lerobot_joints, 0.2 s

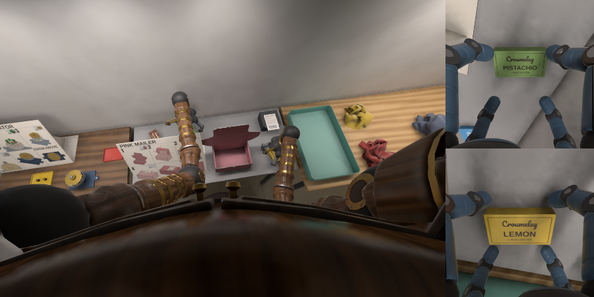R joints 29 -9 -10 95 -2 -86 4, 446 -356 24, 0 0 -100, 92 -40 0, 114, tips 0 -67 179, 66 0 179, 0 66 179, -66 0 179. L joints -54 23 67 78 -22 -87 -120, 634 169 79, 0 0 -100, 33 94 0, 106, tips 0 63 179, 63 0 179, 0 -63 179, -63 0 179. Torso joints 628. Base. Camera 92 -5 1066, 37 -2 -93, -6 -100 0
{"right_j1.pos": 28.8, "right_j2.pos": -9.1, "right_j3.pos": -9.5, "right_j4.pos": 95.2, "right_j5.pos": -1.7, "right_j6.pos": -86.0, "right_j7.pos": 4.4, "right_grip.pos": 58, "right_thumb_x.pos": 0.0, "right_thumb_y.pos": -66.9, "right_thumb_z.pos": 178.8, "right_index_x.pos": 66.4, "right_index_y.pos": 0.0, "right_index_z.pos": 178.9, "right_middle_x.pos": 0.0, "right_middle_y.pos": 66.4, "right_middle_z.pos": 179.0, "right_ring_x.pos": -66.4, "right_ring_y.pos": 0.0, "right_ring_z.pos": 179.0, "left_j1.pos": -53.8, "left_j2.pos": 23.5, "left_j3.pos": 67.5, "left_j4.pos": 77.6, "left_j5.pos": -21.6, "left_j6.pos": -87.1, "left_j7.pos": -120.2, "left_grip.pos": 54, "left_thumb_x.pos": 0.0, "left_thumb_y.pos": 62.8, "left_thumb_z.pos": 179.1, "left_index_x.pos": 62.5, "left_index_y.pos": 0.0, "left_index_z.pos": 179.1, "left_middle_x.pos": 0.0, "left_middle_y.pos": -62.6, "left_middle_z.pos": 179.1, "left_ring_x.pos": -62.6, "left_ring_y.pos": 0.0, "left_ring_z.pos": 179.1, "t1.pos": 627.5, "forward.pos": 0.0, "left.pos": 0.0, "turn_left.pos": 0.0}

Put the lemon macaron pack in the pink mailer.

{"right_j1.pos": 24.8, "right_j2.pos": -9.0, "right_j3.pos": -6.3, "right_j4.pos": 95.2, "right_j5.pos": -1.2, "right_j6.pos": -86.0, "right_j7.pos": 5.1, "right_grip.pos": 58, "right_thumb_x.pos": 0.0, "right_thumb_y.pos": -66.7, "right_thumb_z.pos": 178.8, "right_index_x.pos": 67.2, "right_index_y.pos": 0.0, "right_index_z.pos": 178.7, "right_middle_x.pos": 0.0, "right_middle_y.pos": 67.1, "right_middle_z.pos": 178.7, "right_ring_x.pos": -67.1, "right_ring_y.pos": 0.0, "right_ring_z.pos": 178.7, "left_j1.pos": -53.8, "left_j2.pos": 23.4, "left_j3.pos": 67.5, "left_j4.pos": 77.6, "left_j5.pos": -21.6, "left_j6.pos": -87.1, "left_j7.pos": -120.2, "left_grip.pos": 54, "left_thumb_x.pos": 0.0, "left_thumb_y.pos": 63.1, "left_thumb_z.pos": 179.1, "left_index_x.pos": 62.9, "left_index_y.pos": 0.0, "left_index_z.pos": 179.2, "left_middle_x.pos": 0.0, "left_middle_y.pos": -63.0, "left_middle_z.pos": 179.2, "left_ring_x.pos": -63.0, "left_ring_y.pos": 0.0, "left_ring_z.pos": 179.2, "t1.pos": 627.8, "forward.pos": 0.0, "left.pos": 0.0, "turn_left.pos": 0.0}
